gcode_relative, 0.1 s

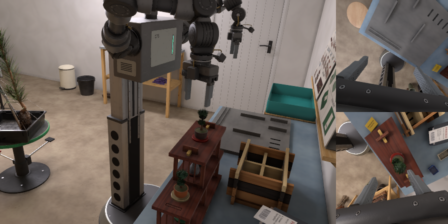R 520 -365 408, 0 0 -100, 98 -18 0, 72. L 361 361 424, 0 0 -100, 50 -87 0, 110. Base. Camera 898 -1135 732, -49 77 -40, 83 55 4

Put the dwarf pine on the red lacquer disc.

T1 G91 G1 X-20.5 Y-3.5 Z1.3 A0.0 B0.0 C0.0 S104.7
